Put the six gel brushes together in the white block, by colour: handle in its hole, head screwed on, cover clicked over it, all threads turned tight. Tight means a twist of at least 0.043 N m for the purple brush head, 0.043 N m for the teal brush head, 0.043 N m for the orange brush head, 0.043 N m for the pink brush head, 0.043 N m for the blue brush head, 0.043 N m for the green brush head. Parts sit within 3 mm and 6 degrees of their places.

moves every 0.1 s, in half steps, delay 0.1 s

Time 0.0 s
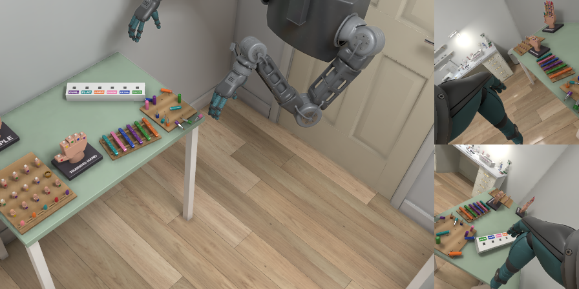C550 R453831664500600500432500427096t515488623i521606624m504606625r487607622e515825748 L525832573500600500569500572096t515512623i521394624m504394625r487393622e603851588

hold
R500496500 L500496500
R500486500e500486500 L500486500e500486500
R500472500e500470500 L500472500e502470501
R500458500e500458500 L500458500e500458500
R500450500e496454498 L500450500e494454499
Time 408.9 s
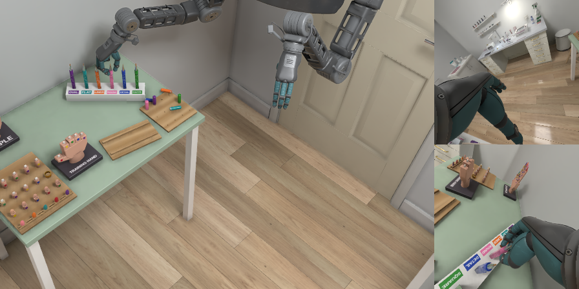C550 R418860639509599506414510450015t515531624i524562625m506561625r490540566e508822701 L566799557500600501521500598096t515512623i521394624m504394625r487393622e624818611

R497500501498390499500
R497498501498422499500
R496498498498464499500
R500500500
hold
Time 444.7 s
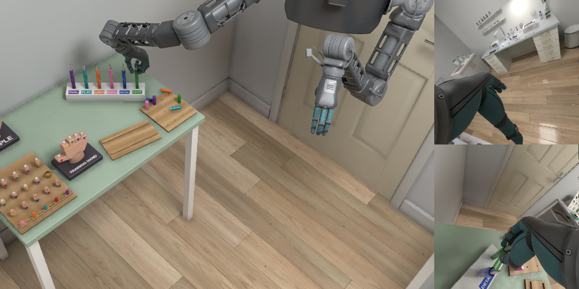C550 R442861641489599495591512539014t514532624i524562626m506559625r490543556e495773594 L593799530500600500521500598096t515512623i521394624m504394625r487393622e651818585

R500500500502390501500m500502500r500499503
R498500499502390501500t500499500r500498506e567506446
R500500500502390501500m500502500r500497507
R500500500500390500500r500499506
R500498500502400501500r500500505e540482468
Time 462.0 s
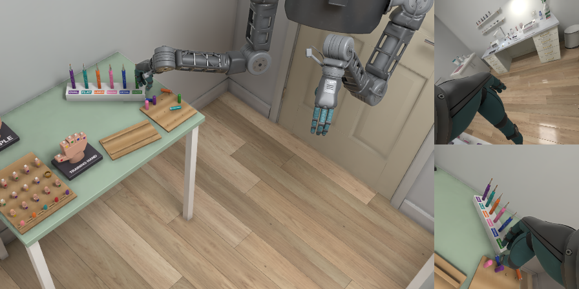C550 R453861619500600499433500574019t515530624i523563625m506564626r490540566e555829633 L593799530500600500521500598096t515512623i521394624m504394625r487393622e651818585

R503548493500480500500e495502566
R502530496500490500500e495500535
hold
hold
hold
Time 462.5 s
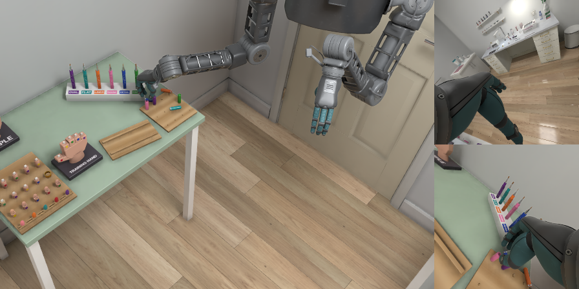C550 R454871618499600500421499562019t515530624i523563625m506564626r490540566e555830647 L593799531500600500521500598096t515512623i521394624m504394625r487393622e651818585

R498512499498498499500e493500516
R496526498e485498530
R498532499498498499500e484498532
R500530500e488498523
R501526498e491498520
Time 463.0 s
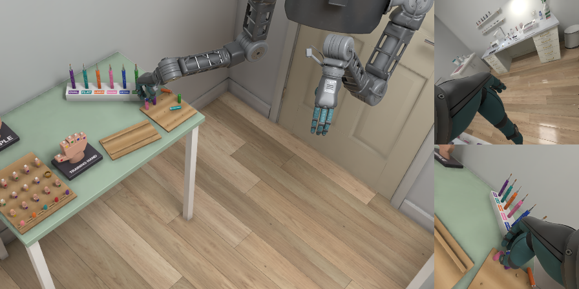C550 R454875617499600499421500561019t515530624i523563625m506564626r490540566e553830651 L593799531500600500521500598096t515512623i521394624m504394625r487393622e651818585

R500520500e490498518
R499514502e488498517
R499508502e489498515
R500504500e493498510
hold
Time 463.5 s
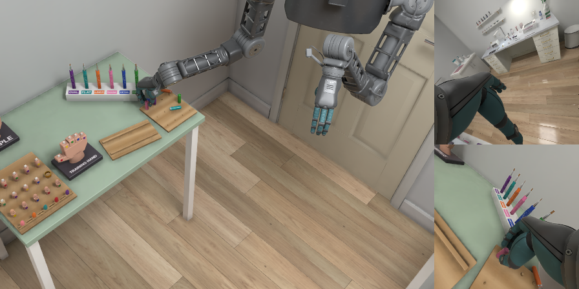C550 R454880617499600498421501561019t515530624i523563625m506564626r490540566e550829656 L593799530500600500521500598096t515512623i521394624m504394625r487393622e651818585

hold
hold
Rt500504500i500495500m500494500
hold
Ri500495500m500494500
Rt500504501i500494500m500494500
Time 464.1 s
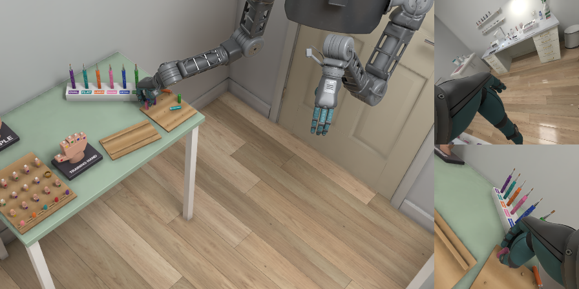C550 R454880617499600498421501561012t515532624i523560626m506560626r490540566e550829656 L593799530500600500521500598096t515512623i521394624m504394625r487393622e651818585

Ri500495500m500494500
Rt500499500i500494500m500499499
Rt500505498i500498499m500497498
Rt501513496i499496498m500495497r500500498
Rt501519494i499495497m499492497r500500497
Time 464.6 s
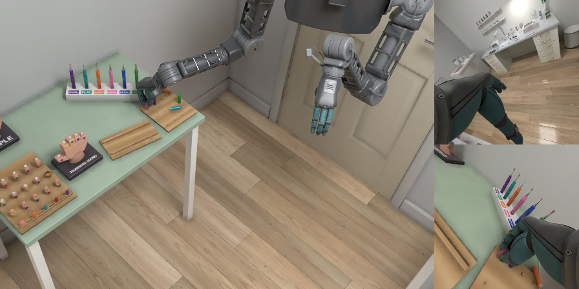C550 R454880617499600498421501561007t515532625i524554626m506556626r490540566e550829656 L593799530500600500521500598096t515512623i521394624m504394625r487393622e651818585

Rt501514496i499495498m499494498
R500490500t500512496m499493497r500500497e494498508
R500476500i498494497r500500497e483494523
R498456499e473490536
R500440500r500500497e462486547
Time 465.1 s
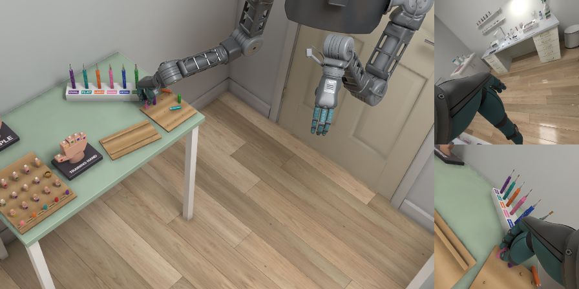C550 R454878617499600498421501561004t516536624i524555625m506555626r490540562e548829658 L594799530500600500521500598096t515512623i521394624m504394625r487393622e651818585

R500438500e458484547
R500450500t500512496r500501497e458484541
R500468500t500511496i499494498e471488527
R500486500r500501498e485494513
R500496500r500501498
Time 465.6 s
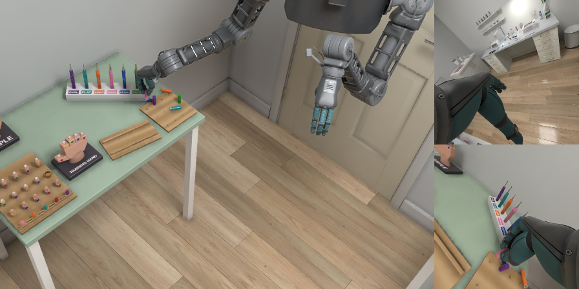C550 R454865617499600498421500561004t516536624i524555625m506555626r490541558e539825668 L593799531500600500521500598096t515512623i521394624m504394625r487393622e651818585

hold
hold
R497478503500498500500t499510497r500501500
R491454505500496500500m500494497
R479430513500490500500t499509497i499495498
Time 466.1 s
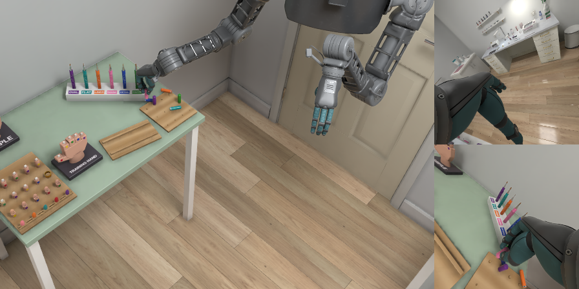C550 R454863617500600498420501560004t516536624i524555625m506555626r490542556e538825669 L593799530500600500521500598096t515512623i521394624m504394625r487393622e651818585

R468418519502482501500i499496499
R452418529502474501500e459474534
R440426537502468501500e456468542
R431442544502464501500
R431460544502462501500
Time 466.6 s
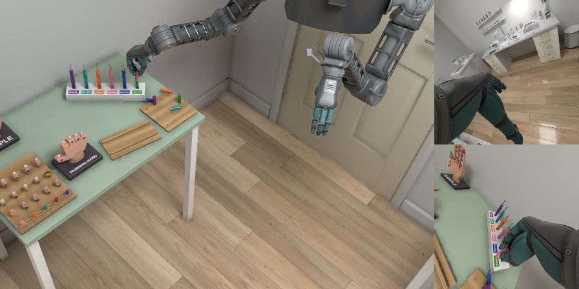C550 R444844623499600499411500545004t515536624i524555625m506555626r490543556e530820675 L593799530500600500521500598096t515512623i521394624m504394625r487393622e651818585

R431474544502462501500
R431484544502462501500t500510497i498495498
R433494543502464501500
R439500539499468502500t500512497i498494498m500493497
R451504533499474502500t500513496
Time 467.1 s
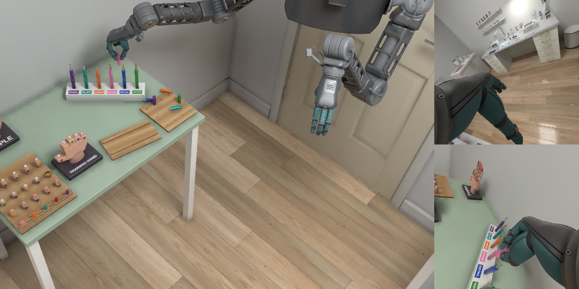C550 R426837634499600501401499513004t515535624i523555625m506555626r490543556e522812684 L593799530500600500521500598096t515512623i521394624m504394625r487393622e651818585

R463508525501480503500e487480520
R481512513502488501500e493488512
R494514504t500512496
R501510498
hold
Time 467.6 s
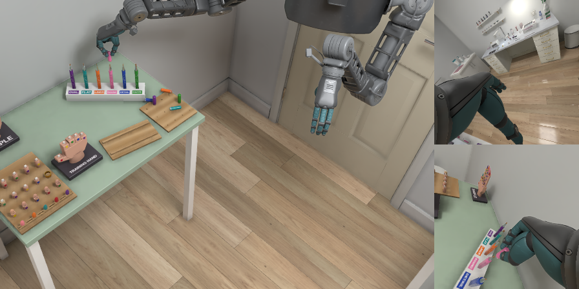C550 R418839640498600501400498497004t515536624i523555626m506555626r490543556e520809687 L593799531500600500521500598096t515512623i521394624m504394625r487393622e651818585

hold
R498502499499500502500
R497506497
R497508497
R498510499502500501500
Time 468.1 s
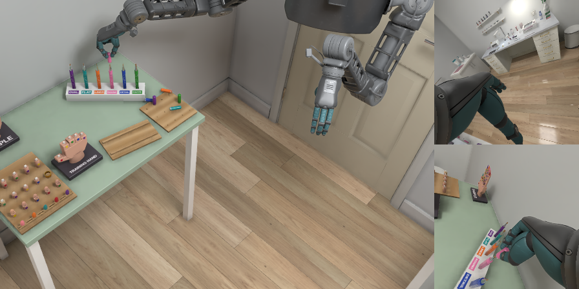C550 R418840639497600501400497497004t515536624i523555626m506555626r490543556e520809687 L593799530500600500521500598096t515512623i521394624m504394625r487393622e651818585

R500510500
R502512501
R500512500
R500514500
R500516500
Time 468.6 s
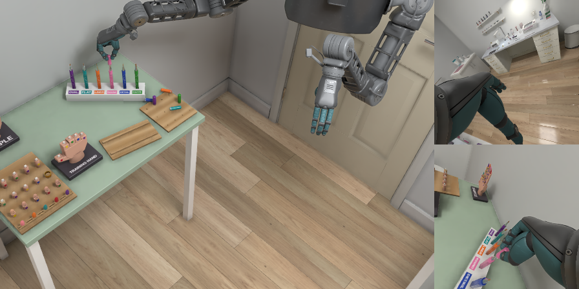C550 R417843639497600501400497497004t515536624i523555626m506555626r490543556e520810687 L593799530500600500521500598096t515512623i521394624m504394625r487393622e651818585

R500520500
R500522500
R500520500
R500516500
R500512500
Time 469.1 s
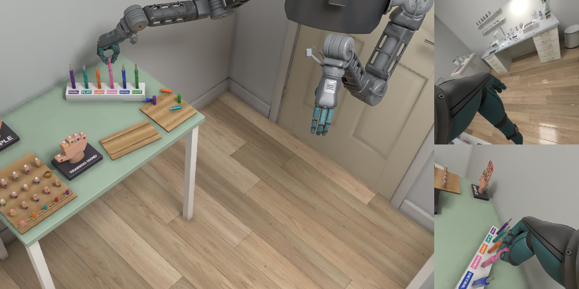C550 R417848639497600501400497497004t515536624i523555626m506555626r490543556e521811686 L593799530500600500521500598096t515512623i521394624m504394625r487393622e651818585

R500510500
R500506500
R500504500
Rt499510497i499495498m500494497
Rt499509497
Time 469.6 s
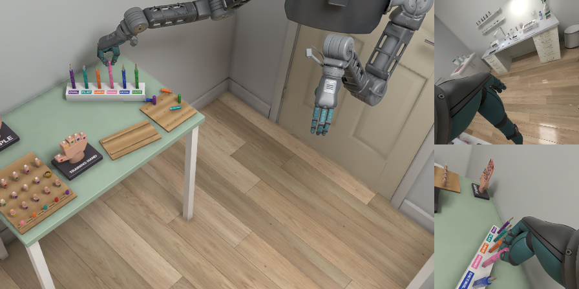C550 R417850639497600501400497497004t515536624i523555626m506555626r490543556e522811685 L593799530500600500521500598096t515512623i521394624m504394625r487393622e651818585

Rt499510497
Rt499508497i499496498m499495497
Rt500503499i500499499m500498499
R502502501500502500500t500499500i500501500m500501500
R500500500t500497500i500504500m500504500
R500496500499498497500t500495500i500505500m500505500
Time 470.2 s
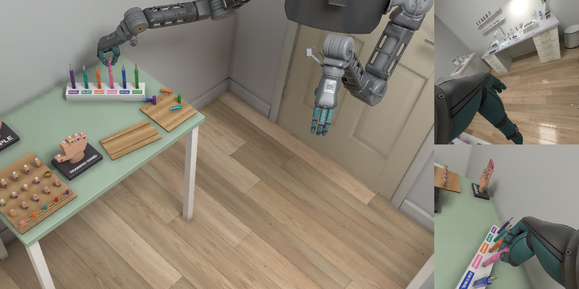C550 R417850639497600501400497498006t515534624i524555625m506556626r490543556e522811685 L593799530500600500521500598096t515512623i521394624m504394625r487393622e651818585

R497480501496498489500t500494500i500509500m500509500r500498504
R494466504495500482500t500497500i500507500m500506500r500497506
R480470500497502486500i500504500m500503500r500498508
R472484499t500501500
R478500499i500499500r500500504
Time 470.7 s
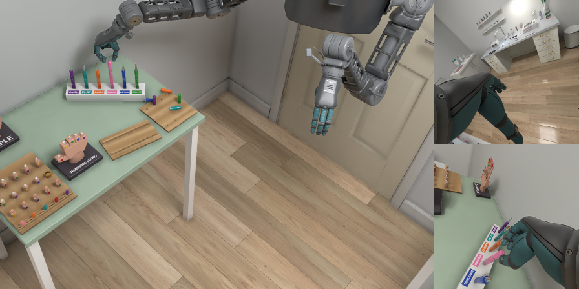C550 R416845639506600499400506498020t515529624i523564625m506564625r490540562e517809685 L593799531500600500521500598096t515512623i521394624m504394625r487393622e651818585

R493508501
R502512501
R504514502
R504516502
R507522505501500498500
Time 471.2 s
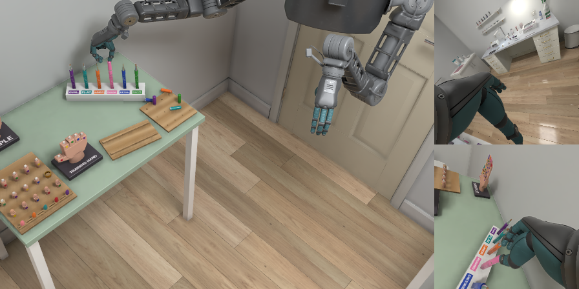C550 R413846639506600499400506498018t515530624i523563625m506564625r490540566e515808683 L593799530500600500521500598096t515512623i521394624m504394625r487393622e651818585

R509528504
R511534505
R513536506
R515540506502502496500
Rt502498502
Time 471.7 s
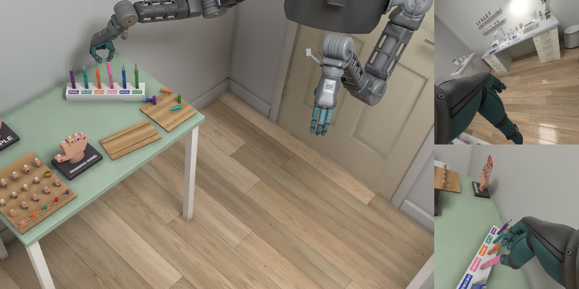C550 R413846639506600499400506497017t514531623i523563625m506564625r490540566e515808683 L593799530499600500521500598096t515512623i521394624m504394625r487393622e651818585

Rt502497502
Rt503496503
Rt503495502
R515538506500500500500
R514530504t503494502e510502507
R512518503t504495502
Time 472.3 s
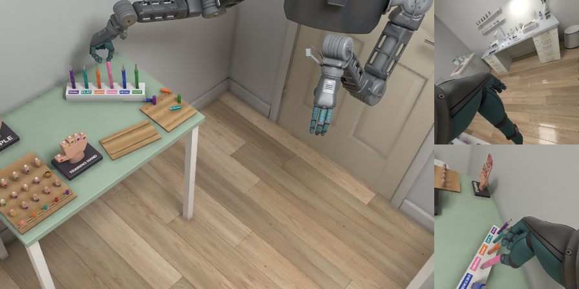C550 R413846639507600499400507498016t514532624i523563625m506564625r490540566e515808683 L593799530499600500521500598096t515512623i521394624m504394625r487393622e651818585

R506508501t503495502
R503498499501500503500t503495502
R500492500t501497501
R504490502
R515494500t499501499
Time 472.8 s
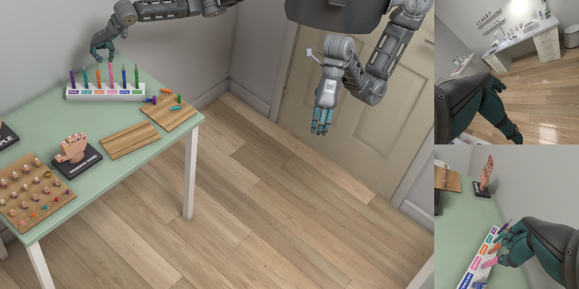C550 R413845639507600499400507498022t517526626i523563625m506564625r490540566e514807684 L593799530500600500521500598096t515512623i521394624m504394625r487393622e651818585

R527502499502500501500t498503499
R524518500t498503499
R513526499
R502526501t499502499
R500518500
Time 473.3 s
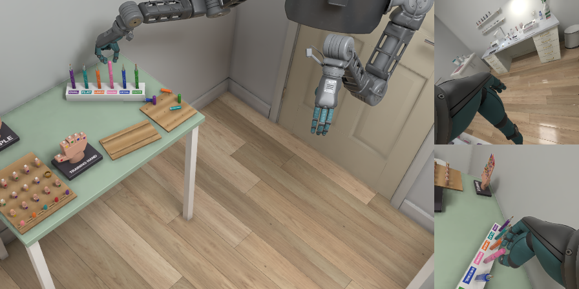C550 R418847639507600500400507498020t515529625i523563625m506564625r490540566e518809685 L593798530500600500521500598096t515512623i521394624m504394625r487393622e651818585

hold
hold
hold
R498500499t500504500i500496500m500495500
hold
R499502497t500504500m500495500
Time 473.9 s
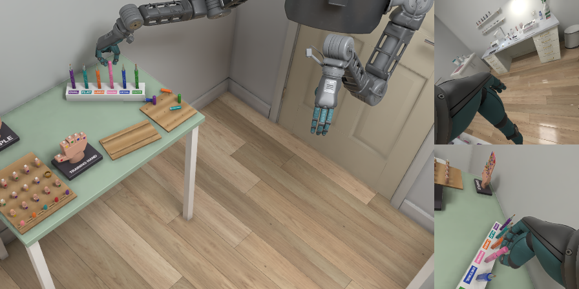C550 R418850639507600500400507498017t515531624i523563625m506563626r490540566e518809685 L593799530500600500521500598096t515512623i521394624m504394625r487393622e651818585

Rt500504500i500496500m500494500
Rt500504500i500496500m500495500
Rt500502500i500496500m500494499
Ri500500499m500498499
R500498500t501507497i500499499m500497498r500500499
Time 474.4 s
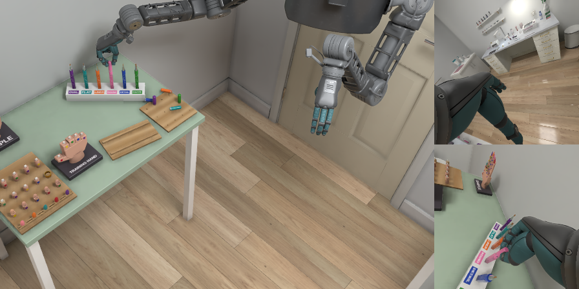C550 R418850639506600500400506498007t515534625i524557625m507556626r490540566e518809685 L593799530500600500521500598096t515512623i521394624m504394625r487393622e651818585

R500494500t501512496i499497499m499496498r500500497
R500488500t501512496i499496499m499495497
R500484500i499495498r500500497
R500482500m500494497r500500497
hold
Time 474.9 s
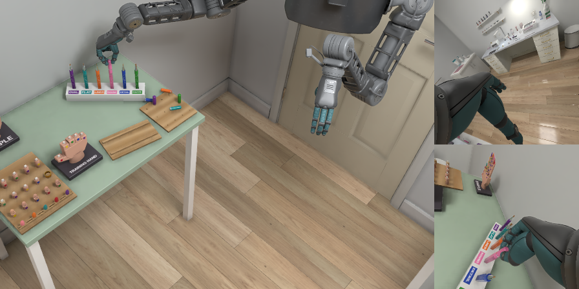C550 R418848639507600500400507498005t515537624i524558625m506556625r490540563e518809685 L593799530500600500521500598096t515512623i521394624m504394625r487393622e651818585

R497494501r500500497
hold
R500500500r500501497
hold
hold
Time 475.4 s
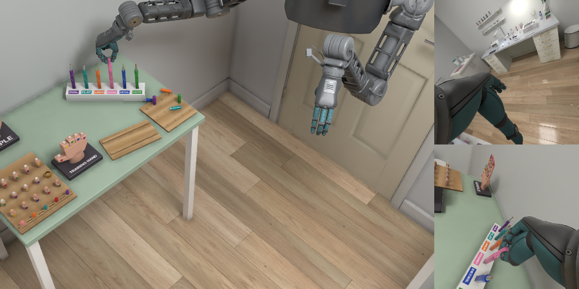C550 R418846639506600500400506498005t515537624i524557625m506555625r490541558e517809685 L593799530500600500521500598096t515512623i521394624m504394625r487393622e651818585

Rt500510497r500501499
R502502501
hold
Rr500501499
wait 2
R500510500
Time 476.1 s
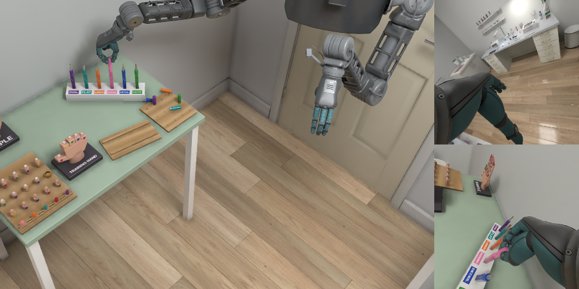C550 R418846639506600500400506498005t515536624i524557625m506555625r490543556e518809685 L593799530500600500521500598096t515512623i521394624m504394625r487393622e651818585

R500518500
R500520500
R500514500
hold
hold
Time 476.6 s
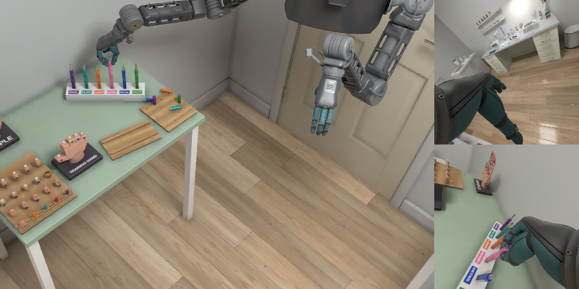C550 R418850639506600500400506498005t515536624i524557625m506555625r490543556e518810684 L593799530500600500521500598096t515512623i521394624m504394625r487393622e651818585

hold
R500502500500502500500t500505498i499498499m500497499
Rt500501500i500499500m500499500
R501500498t500498500i500502500m500502500
R500496500t500496500i500504500m500504500
R500482500500498500500t500496500i500505500m500505500
R504466500500500500500
